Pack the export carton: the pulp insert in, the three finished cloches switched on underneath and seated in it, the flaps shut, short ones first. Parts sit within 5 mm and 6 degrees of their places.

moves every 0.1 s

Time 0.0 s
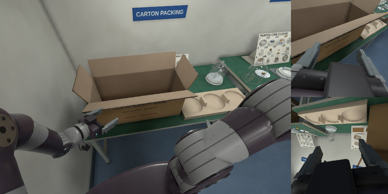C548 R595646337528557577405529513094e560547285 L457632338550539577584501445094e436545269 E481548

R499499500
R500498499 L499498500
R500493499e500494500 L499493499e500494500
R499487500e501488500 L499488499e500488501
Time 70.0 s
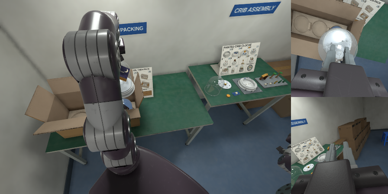C552 R691638315574487566566501425021e620585261 L465604389491594532597501523022e477537303 E535552

R454511529498482506500 L553498489497521499500
R449512533499480505500 L558498488498524499500
R448512533501480503500 L559498487499525499500
R447512533503479502500 L560498486499525498500
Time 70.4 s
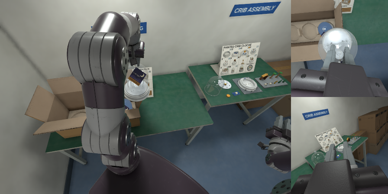C552 R669643330553492584585506447021e616585266 L491604384503595531599501487022e481536299 E535552

R446511532504478502500 L560498487499525498500
R445510531505479501500 L560498487500525498500
R444511529506480500500 L560498487501525498500
R444510527507480499500 L558498487502524498500
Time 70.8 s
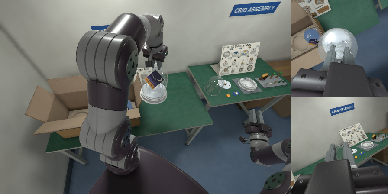C552 R645649344526485595596510475021e613591273 L518605379515595527587500451022e484536299 E535552

R442510525506480499500 L555498488502523498500
R441511522505481499500 L548498489502520498500
R441511520505481499500 L534497492502514498500
R440510517506481499500 L520497494501509498500
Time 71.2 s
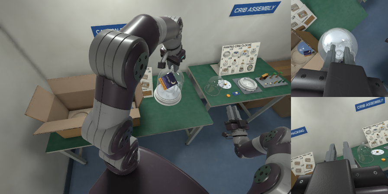C552 R619654354498477597599509504021e607600281 L536604375524594525572500430022e489537301 E535552

R438510514505481499500 L509498497
R437510511504481499500 L502498499501501499500
R437510509504481499500
R438510506505481499500 L498498498500500500500
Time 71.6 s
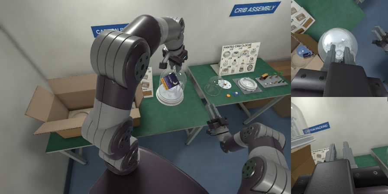C552 R592658359471471591594507532021e599609289 L538604375526593525570500429022e489537301 E535552

R439510503506481500500
R438510501506481501500
R438509501508481502500
R440508500510482504500
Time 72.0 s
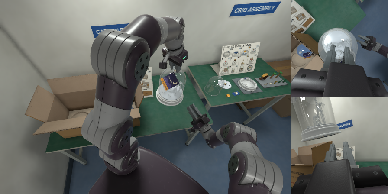C552 R565663361448461576581504558021e588619295 L538605375526593525570500429022e489537301 E535552

R445507499511485505500
R452506499511488505500
R466504498508492504500 L500497498
R479502498505495503500
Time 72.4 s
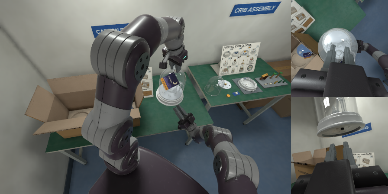C552 R547666361440448561571501571021e576633298 L538604375526593525570500429022e490537301 E535552

R491501498
hold
R500499498
hold
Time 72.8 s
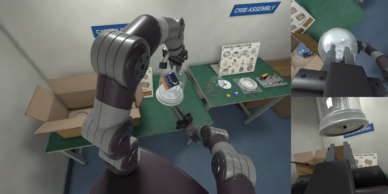C552 R545666361440447559570500571021e574635299 L538604375526593525570500429022e490537301 E535552

hold
R500499498501500500500
hold
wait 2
R495495502
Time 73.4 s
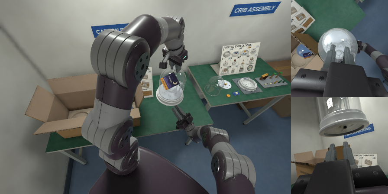C552 R545666361440446559570500571021e574635299 L538604375526593525570500429022e490537301 E535552

R490491506
R484486509500500499500
R481483510501500499500
R484483508501500499500
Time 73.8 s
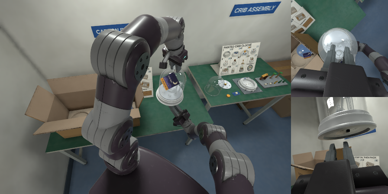C552 R539661365439446559570499571021e569631301 L538604375526593525570500429022e490537301 E535552

R490484505
R495486502
R498488500500500500514
R499492499
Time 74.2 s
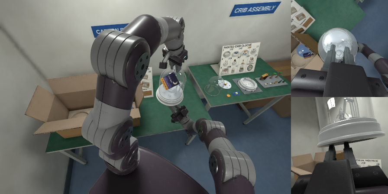C552 R536655367439447559570499571035e567625302 L538604375526593525570500429022e490537301 E535552

hold
hold
R500498498501500500515
hold
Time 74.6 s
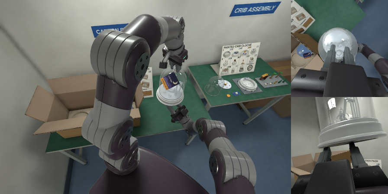C552 R536654367439447559570499571050e567625302 L538604375526593525570499429022e490537301 E535552

hold
hold
R500498499500500500474
hold
R500498498
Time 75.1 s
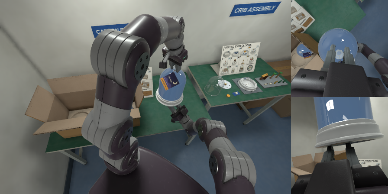C552 R536654367439447559570499571024e567625302 L538604375525594524570500429022e490538301 E535552

L501498498
R501503498500500499497
R501509497
R504514496
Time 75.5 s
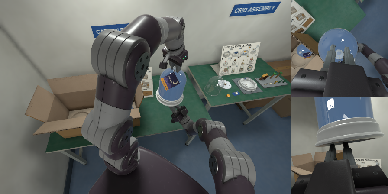C552 R536656367439447559570498571021e567626302 L538604375526593525570500429022e490538301 E535552

R508518495498500499500
R517514493493501496500 L496497499500499500500
R529505490488503494500 L490497501500498500500
R539497486484505492500e535456497 L479498503500496500500e498500499
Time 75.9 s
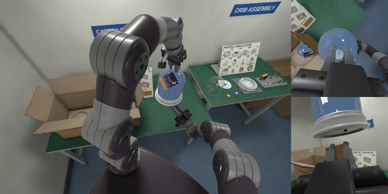C552 R544662364438457565572502570021e574625300 L536604375525593525571499430022e489537300 E535552

R548493483480506491500 L464499507500492501500
R553492481479508491500 L451499511501490501500
R554492480480510492500 L444499512501488501500
R554492481481511492500 L441501512500488502500
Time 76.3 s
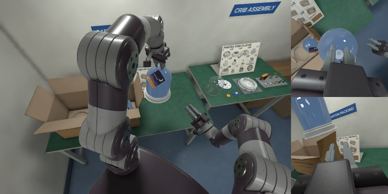C552 R566660357444487582581512557021e591602294 L516605381522593529580500440022e484537299 E535552

R556492481481513493500 L439502512500488502500
R557493481483515494500 L440504510500488501500
R557492481484517494500 L440505508501488501500
R557491480486518494500 L439507506501489501500
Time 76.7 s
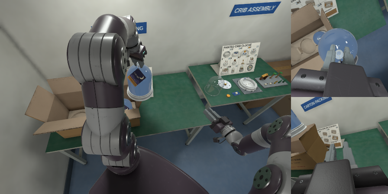C552 R591657349464515592593516533021e601583281 L490607386515593532589501455022e479537300 E535552

R558490480488519494500 L440508504500489501500
R559490480490521494500 L440511501500490501500e488500510
R559490479492522494500 L441513499501491501500
R560490478494522494500 L441516497500491501500
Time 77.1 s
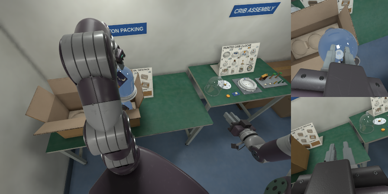C552 R617654340495531595599510502021e604572270 L463613388510593535595501469022e474539303 E535552

R560489478496523494500 L442518494500491501500
R560488477498523493500 L442518493500492501500
R560487477501523493500 L442519493500493501500
R560486477504523492500 L444523497500494501500
